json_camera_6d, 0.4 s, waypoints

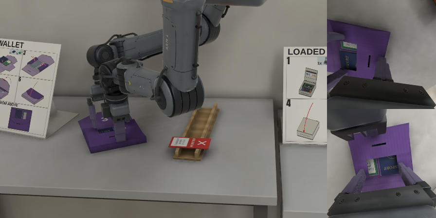R -166 39 1721, 15 98 14, -95 18 -26, 94. L -129 83 1628, 5 89 45, 30 41 -86, 0. Base. Camera 1585, -6 -91 -42
{"right": {"position": [-0.166, 0.039, 1.721], "rotation": [0.280, 0.098, -0.955, -0.949, 0.179, -0.259], "gripper": 0.094}, "left": {"position": [-0.129, 0.083, 1.628], "rotation": [0.951, -0.177, 0.252, 0.304, 0.415, -0.858], "gripper": 0.000}, "base": [0.000, 0.000, 0.000]}

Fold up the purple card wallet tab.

{"right": {"position": [-0.173, 0.001, 1.762], "rotation": [0.383, 0.107, -0.918, -0.915, 0.184, -0.360], "gripper": 0.054}, "left": {"position": [-0.128, 0.088, 1.630], "rotation": [0.951, -0.185, 0.248, 0.303, 0.393, -0.868], "gripper": 0.001}, "base": [0.000, 0.000, 0.000]}
